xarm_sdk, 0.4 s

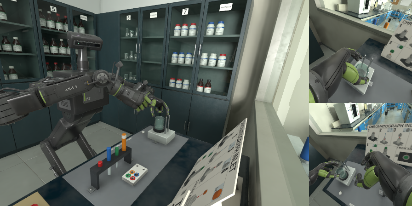R 505 -82 1098, -1 73 -69, 100 1 0, 17, tips 17 25 106, 17 69 108, 6 44 75, -10 40 66, -21 39 59. L 523 100 996, 46 -53 -71, -75 -66 0, 67, tips 15 -6 124, 24 -88 125, 6 -87 125, -10 -40 66, -21 -39 59. Base. Camera 833 -660 1310, -40 87 -29, 90 44 7
right.set_servo_cartesian([504.6, -81.8, 1097.8, -179.7, -46.6, 90.4])
right.set_gripper_position(151)
right.move_thumb(17.0, 24.5, 106.1)
right.move_index(17.4, 69.4, 107.7)
right.move_middle(6.0, 43.7, 74.5)
right.move_ring(-9.5, 39.8, 66.2)
right.move_little(-21.3, 39.0, 59.5)
left.set_servo_cartesian([522.8, 99.8, 995.9, 179.7, -44.8, -48.6])
left.set_gripper_position(589)
left.move_thumb(15.5, -6.0, 124.3)
left.move_index(24.1, -87.7, 125.3)
left.move_middle(6.3, -87.4, 125.2)
left.move_ring(-9.7, -40.1, 65.7)
left.move_little(-20.9, -38.9, 59.5)
base.move(0.0, 0.0, 0.0)

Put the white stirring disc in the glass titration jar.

right.set_servo_cartesian([497.1, -66.5, 1095.5, -180.1, -39.8, 106.9])
right.set_gripper_position(152)
right.move_thumb(16.8, 23.9, 105.9)
right.move_index(17.3, 69.3, 108.0)
right.move_middle(6.0, 43.7, 74.1)
right.move_ring(-9.5, 39.8, 66.3)
right.move_little(-21.8, 38.9, 59.6)
left.set_servo_cartesian([545.2, 147.6, 1041.6, 179.6, -45.4, -61.1])
left.set_gripper_position(591)
left.move_thumb(15.5, -6.1, 124.3)
left.move_index(24.1, -87.9, 125.3)
left.move_middle(6.2, -88.0, 125.2)
left.move_ring(-9.8, -40.0, 64.8)
left.move_little(-21.1, -38.8, 59.2)
base.move(-0.2, -0.2, 0.0)
